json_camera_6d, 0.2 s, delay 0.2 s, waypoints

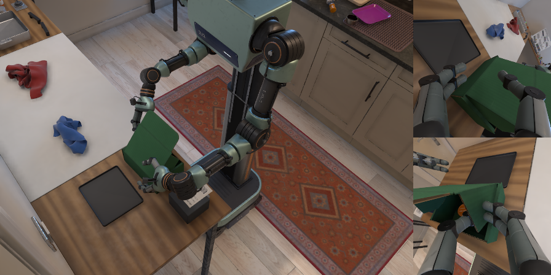R -270 -22 1448, -16 99 1, -85 -15 51, 2, tips 0 -10 146, 12 9 147, -12 9 147. L -231 133 1299, -68 -9 73, 12 -99 -2, 56, tips 0 37 145, 12 -36 147, -12 -36 147. Base. Camera 1281, 5 -60 -80
{"right": {"position": [-0.270, -0.022, 1.448], "rotation": [-0.504, -0.070, -0.861, -0.848, -0.147, 0.508], "gripper": 0.002, "thumb": [0.000, -0.010, 0.146], "index": [0.012, 0.009, 0.147], "middle": [-0.012, 0.009, 0.147]}, "left": {"position": [-0.231, 0.133, 1.299], "rotation": [-0.726, -0.069, -0.684, 0.115, -0.993, -0.021], "gripper": 0.056, "thumb": [0.000, 0.037, 0.145], "index": [0.012, -0.036, 0.147], "middle": [-0.012, -0.036, 0.147]}, "base": [0.000, 0.000, 0.000]}

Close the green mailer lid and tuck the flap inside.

{"right": {"position": [-0.269, -0.020, 1.449], "rotation": [-0.509, -0.065, -0.858, -0.847, -0.139, 0.513], "gripper": 0.000, "thumb": [0.000, -0.002, 0.142], "index": [0.012, 0.007, 0.147], "middle": [-0.012, 0.001, 0.144]}, "left": {"position": [-0.283, 0.105, 1.358], "rotation": [-0.830, -0.014, -0.558, 0.157, -0.965, -0.208], "gripper": 0.056, "thumb": [0.000, 0.037, 0.146], "index": [0.012, -0.036, 0.147], "middle": [-0.012, -0.036, 0.147]}, "base": [0.000, 0.000, 0.000]}
